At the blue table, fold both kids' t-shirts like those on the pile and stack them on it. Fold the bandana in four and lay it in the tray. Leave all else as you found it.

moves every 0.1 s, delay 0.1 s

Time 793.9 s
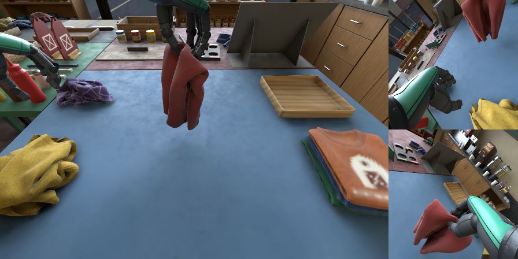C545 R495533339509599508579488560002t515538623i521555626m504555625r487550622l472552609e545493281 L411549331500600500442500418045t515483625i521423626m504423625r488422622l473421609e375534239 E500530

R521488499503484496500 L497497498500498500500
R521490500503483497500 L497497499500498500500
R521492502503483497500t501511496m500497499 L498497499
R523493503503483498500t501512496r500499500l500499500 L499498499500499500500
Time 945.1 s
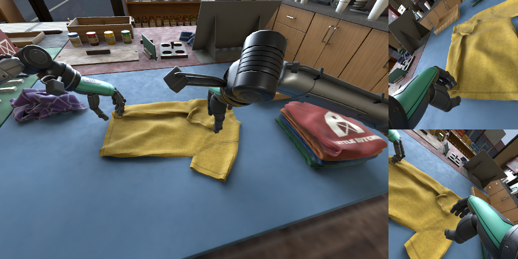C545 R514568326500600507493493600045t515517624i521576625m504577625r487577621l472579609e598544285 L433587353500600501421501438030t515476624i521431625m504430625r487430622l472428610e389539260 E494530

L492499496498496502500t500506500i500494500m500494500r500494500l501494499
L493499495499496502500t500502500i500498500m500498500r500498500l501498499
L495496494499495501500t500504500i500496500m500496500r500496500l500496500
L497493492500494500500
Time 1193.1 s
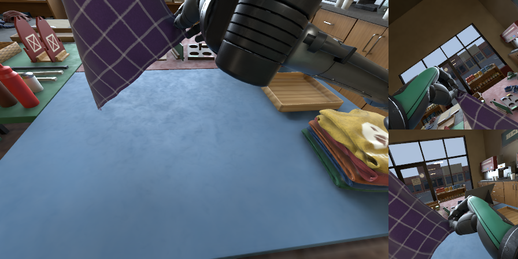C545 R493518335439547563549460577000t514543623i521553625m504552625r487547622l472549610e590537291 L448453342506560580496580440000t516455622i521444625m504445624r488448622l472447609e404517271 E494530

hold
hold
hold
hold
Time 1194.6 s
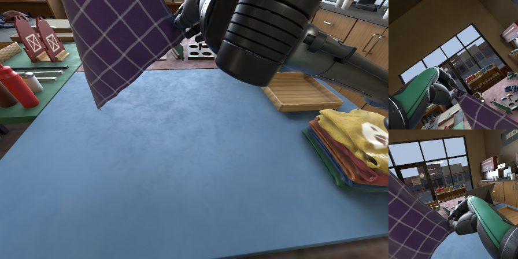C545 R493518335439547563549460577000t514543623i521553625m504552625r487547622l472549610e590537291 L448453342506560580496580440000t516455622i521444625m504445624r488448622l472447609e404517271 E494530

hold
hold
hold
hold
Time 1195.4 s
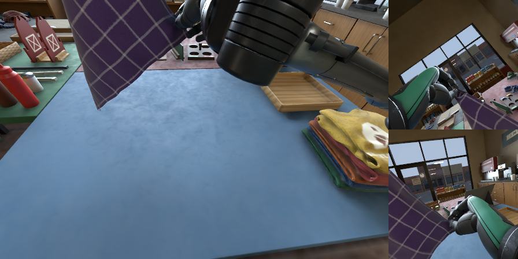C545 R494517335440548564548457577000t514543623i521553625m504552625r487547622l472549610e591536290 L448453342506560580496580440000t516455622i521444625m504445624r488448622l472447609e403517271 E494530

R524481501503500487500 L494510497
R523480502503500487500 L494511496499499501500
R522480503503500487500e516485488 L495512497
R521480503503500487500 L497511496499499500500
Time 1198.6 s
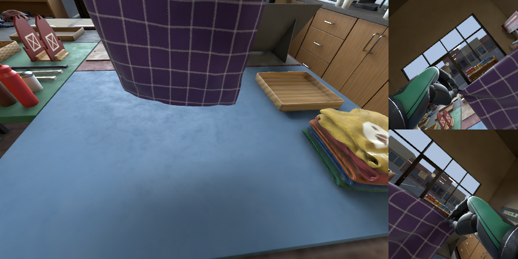C545 R527479341490564576492423564000t514543623i521553625m504552625r487547622l472549610e605514277 L448479336501564577500577436000t515454622i521444625m504447623r488448622l472447609e395532266 E494530

hold
hold
hold
hold
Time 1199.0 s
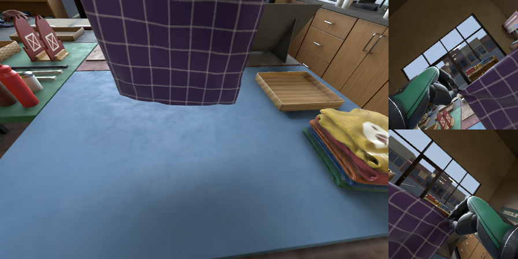C545 R527479341490564576492423564000t514543623i521553625m504552625r487547622l472549610e605514277 L448479336501564577500577436000t515454622i521444625m504447623r488448622l472447609e395532266 E494530

hold
hold
hold
hold
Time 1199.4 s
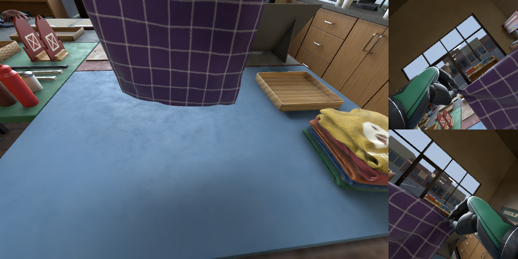C545 R527479341490564576492423564000t514543623i521553625m504552625r487547622l472549610e605514277 L448479336501564577500577436000t515454622i521444625m504447623r488448622l472447609e395532266 E494530

hold
hold
hold
hold
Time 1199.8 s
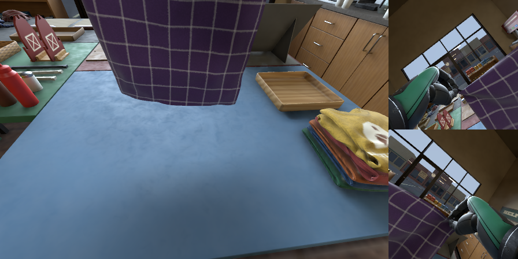C545 R527479341490564576492423564000t514543623i521553625m504552625r487547622l472549610e605514277 L448479336501564577500577436000t515454622i521444625m504447623r488448622l472447609e395532266 E494530

hold
hold
hold
hold
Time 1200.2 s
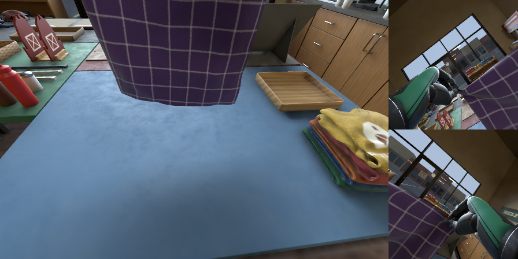C545 R527479341490564576492423564000t514543623i521553625m504552625r487547622l472549610e605514277 L448479336501564577500577436000t515454622i521444625m504447623r488448622l472447609e395532266 E494530

hold
hold
hold
hold
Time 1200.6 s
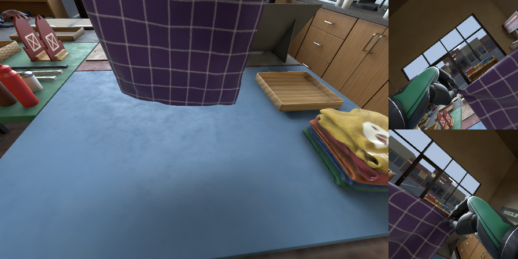C545 R527479341490564576492423564000t514543623i521553625m504552625r487547622l472549610e605514277 L448479336501564577500577436000t515454622i521444625m504447623r488448622l472447609e395532266 E494530

hold
hold
hold
hold
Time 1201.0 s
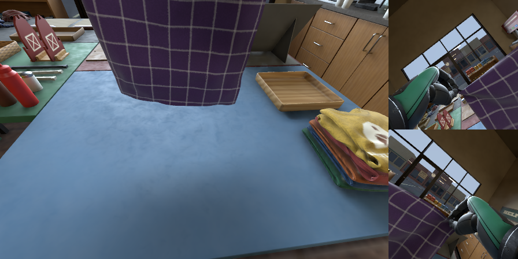C545 R527479341490564576492423564000t514543623i521553625m504552625r487547622l472549610e605514277 L448479336501564577500577436000t515454622i521444625m504447623r488448622l472447609e395532266 E494530

hold
hold
hold
hold
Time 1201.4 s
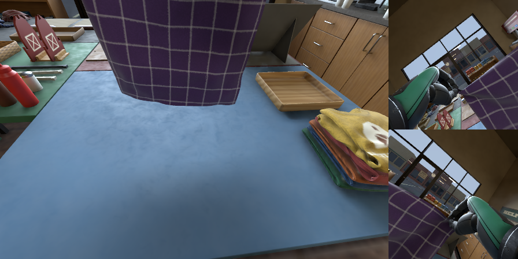C545 R527479341490564576492423564000t514543623i521553625m504552625r487547622l472549610e605514277 L448479336501564577500577436000t515454622i521444625m504447623r488448622l472447609e395532266 E494530

hold
hold
hold
hold
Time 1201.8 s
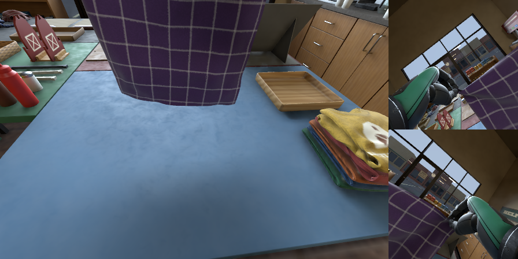C545 R527479341490564576492423564000t514543623i521553625m504552625r487547622l472549610e605514277 L448479336501564577500577436000t515454622i521444625m504447623r488448622l472447609e395532266 E494530

hold
hold
hold
hold
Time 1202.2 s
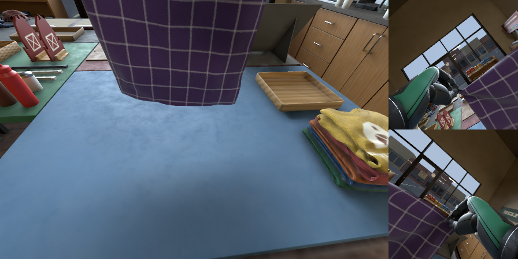C545 R527479341490564576492423564000t514543623i521553625m504552625r487547622l472549610e605514277 L448479336501564577500577436000t515454622i521444625m504447623r488448622l472447609e395532266 E494530

hold
hold
hold
hold
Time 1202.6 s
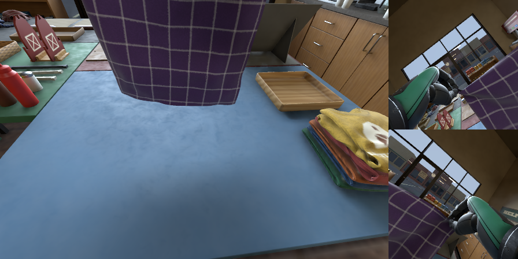C545 R527479341490564576492423564000t514543623i521553625m504552625r487547622l472549610e605514277 L448479336501564577500577436000t515454622i521444625m504447623r488448622l472447609e395532266 E494530

hold
hold
hold
hold
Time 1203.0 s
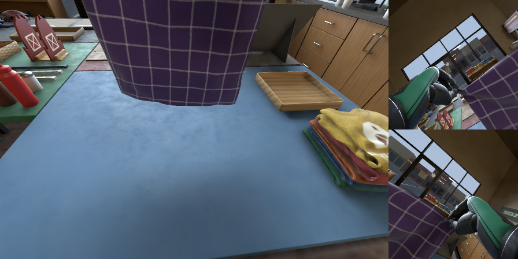C545 R527479341490564576492423564000t514543623i521553625m504552625r487547622l472549610e605514277 L448479336501564577500577436000t515454622i521444625m504447623r488448622l472447609e395532266 E494530

hold
hold
hold
hold
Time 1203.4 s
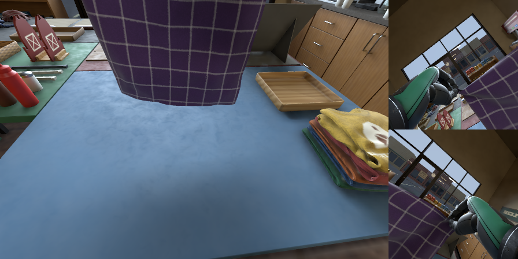C545 R527479341490564576492423564000t514543623i521553625m504552625r487547622l472549610e605514277 L448479336501564577500577436000t515454622i521444625m504447623r488448622l472447609e395532266 E494530

hold
hold
hold
hold
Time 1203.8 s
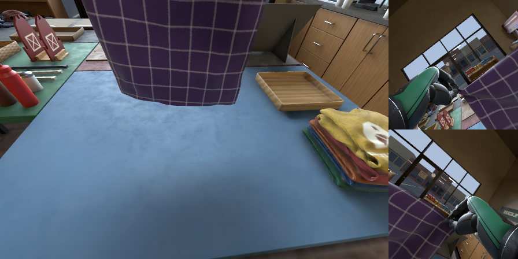C545 R527479341490564576492423564000t514543623i521553625m504552625r487547622l472549610e605514277 L448479336501564577500577436000t515454622i521444625m504447623r488448622l472447609e395532266 E494530

hold
hold
hold
hold
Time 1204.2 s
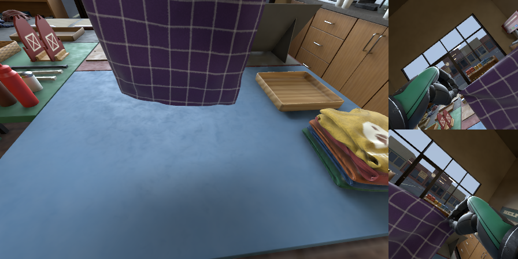C545 R527479341490564576492423564000t514543623i521553625m504552625r487547622l472549610e605514277 L448479336501564577500577436000t515454622i521444625m504447623r488448622l472447609e395532266 E494530

hold
hold
hold
hold
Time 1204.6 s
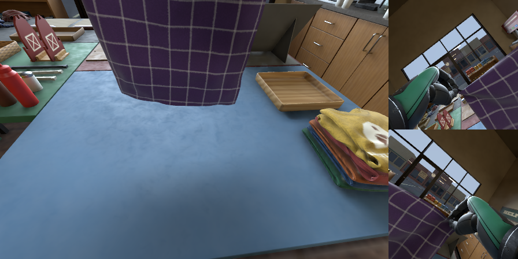C545 R527479341490564576492423564000t514543623i521553625m504552625r487547622l472549610e605514277 L448479336501564577500577436000t515454622i521444625m504447623r488448622l472447609e395532266 E494530

hold
hold
hold
hold
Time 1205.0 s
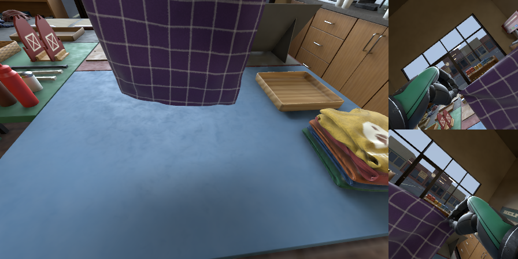C545 R527479341490564576492423564000t514543623i521553625m504552625r487547622l472549610e605514277 L448479336501564577500577436000t515454622i521444625m504447623r488448622l472447609e395532266 E494530

hold
hold
hold
hold
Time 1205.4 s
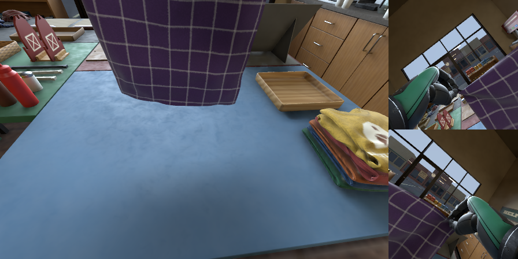C545 R527479341490564576492423564000t514543623i521553625m504552625r487547622l472549610e605514277 L448479336501564577500577436000t515454622i521444625m504447623r488448622l472447609e395532266 E494530

hold
hold
hold
hold
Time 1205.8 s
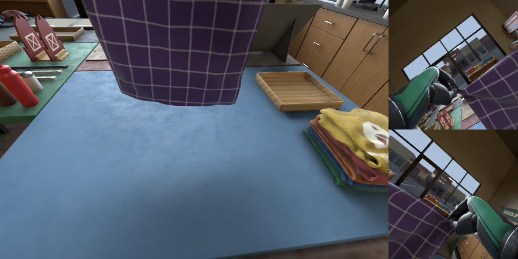C545 R527479341490564576492423564000t514543623i521553625m504552625r487547622l472549610e605514277 L448479336501564577500577436000t515454622i521444625m504447623r488448622l472447609e395532266 E494530

hold
hold
hold
hold
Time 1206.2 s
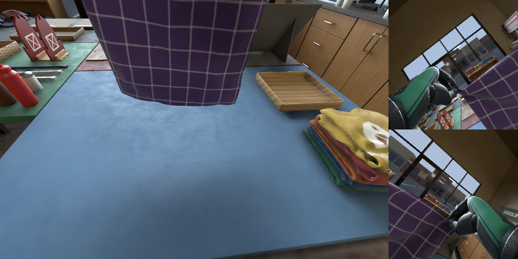C545 R527479341490564576492423564000t514543623i521553625m504552625r487547622l472549610e605514277 L448479336501564577500577436000t515454622i521444625m504447623r488448622l472447609e395532266 E494530

hold
hold
hold
hold
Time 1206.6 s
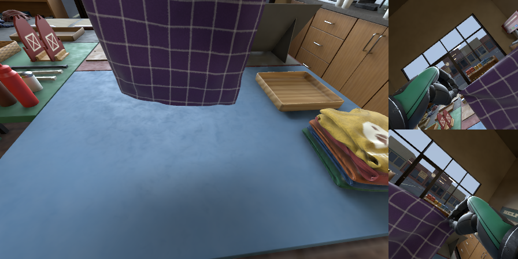C545 R527479341490564576492423564000t514543623i521553625m504552625r487547622l472549610e605514277 L448479336501564577500577436000t515454622i521444625m504447623r488448622l472447609e395532266 E494530

hold
hold
hold
hold
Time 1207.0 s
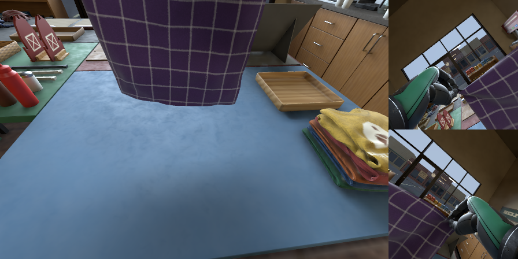C545 R527479341490564576492423564000t514543623i521553625m504552625r487547622l472549610e605514277 L448479336501564577500577436000t515454622i521444625m504447623r488448622l472447609e395532266 E494530

hold
hold
hold
hold
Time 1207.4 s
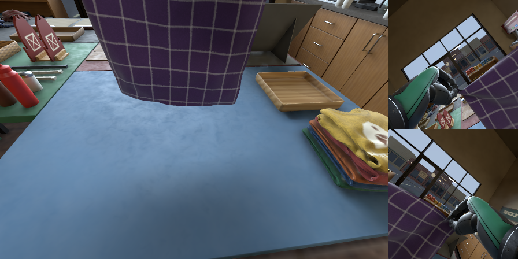C545 R527479341490564576492423564000t514543623i521553625m504552625r487547622l472549610e605514277 L448479336501564577500577436000t515454622i521444625m504447623r488448622l472447609e395532266 E494530

hold
hold
hold
hold
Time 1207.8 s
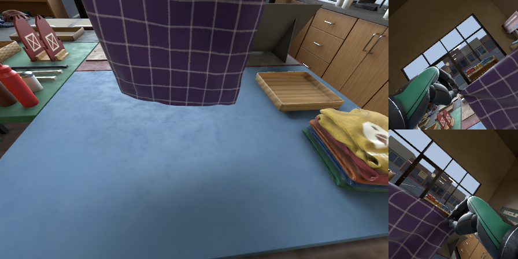C545 R527479341490564576492423564000t514543623i521553625m504552625r487547622l472549610e605514277 L448479336501564577500577436000t515454622i521444625m504447623r488448622l472447609e395532266 E494530

hold
hold
hold
hold
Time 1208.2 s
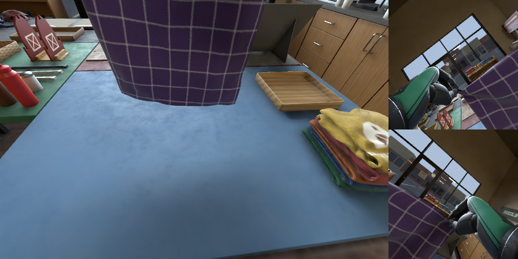C545 R527479341490564576492423564000t514543623i521553625m504552625r487547622l472549610e605514277 L448479336501564577500577436000t515454622i521444625m504447623r488448622l472447609e395532266 E494530

hold
hold
hold
hold
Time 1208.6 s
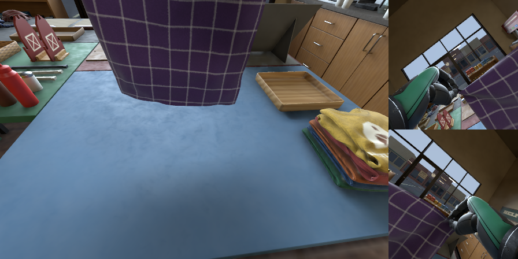C545 R527479341490564576492423564000t514543623i521553625m504552625r487547622l472549610e605514277 L448479336501564577500577436000t515454622i521444625m504447623r488448622l472447609e395532266 E494530

hold
hold
hold
hold
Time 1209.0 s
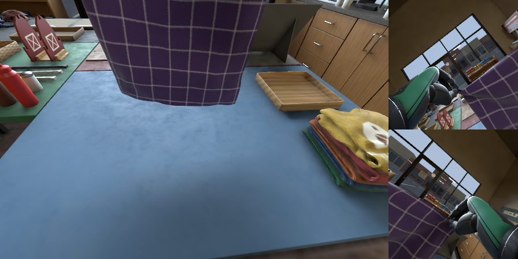C545 R527479341490564576492423564000t514543623i521553625m504552625r487547622l472549610e605514277 L448479336501564577500577436000t515454622i521444625m504447623r488448622l472447609e395532266 E494530

hold
hold
hold
hold
